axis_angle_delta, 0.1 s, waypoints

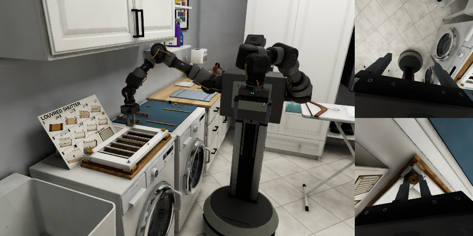R 331 -701 84, 0 0 -100, -86 51 0, 25. L 606 60 336, 0 0 -100, 0 -100 0, 110. Base. Camera 1558 152 692, -85 -37 -37, -40 92 0

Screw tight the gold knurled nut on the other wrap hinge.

right position: 0.1 0.0 0.0; rotation: 0.04 -0.06 -1.00 7.0; gripper: 3.0
left position: 0.0 0.0 0.0
base: 0.1 0.0 0.0
